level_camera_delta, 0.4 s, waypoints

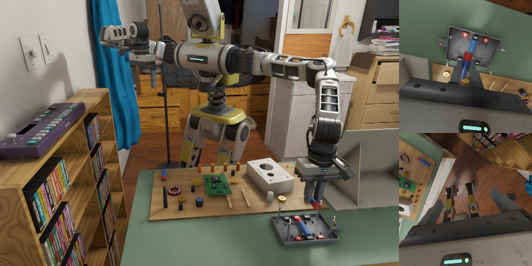R -235 242 1084, 0 100 0, -78 0 63, 110. L 317 462 595, -1 100 0, -99 0 -10, 17. Base. Camera 569, 0 40 92, 100 0 0

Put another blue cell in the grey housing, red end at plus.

R500500500 L515551488500501499494 B500500500
